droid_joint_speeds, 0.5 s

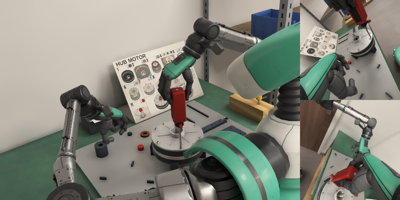R joints 106 30 -66 107 101 -78 7, 395 51 307, 3 -1 -100, 26 97 0, 34, tips 23 23 124, 21 73 126, 4 71 125, -13 68 122, -28 83 110. L joints 84 67 -60 100 111 -79 -39, 485 237 191, -1 0 -100, -31 95 0, 16, tips 17 -25 106, 17 -69 108, 6 -44 74, -10 -40 66, -21 -39 60. Torso joints 237. Base. Camera -269 554 742, 76 -46 -46, -56 -83 -9

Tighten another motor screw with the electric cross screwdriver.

[0.22, -0.12, -0.14, -0.33, -0.19, -0.04, 0.36, 0.79, -0.006, 0.000, 0.001, 0.001, 0.001, 0.002, 0.000, 0.000, 0.000, 0.000, 0.000, 0.000, 0.000, 0.000, 0.000, 0.00, 0.00, 0.00, 0.00, 0.00, 0.00, 0.00, 0.84, 0.000, 0.000, 0.000, 0.000, 0.000, 0.000, 0.000, 0.000, 0.000, 0.000, 0.000, 0.000, 0.000, 0.000, 0.000, -0.002, 0.000, 0.000, 0.000]
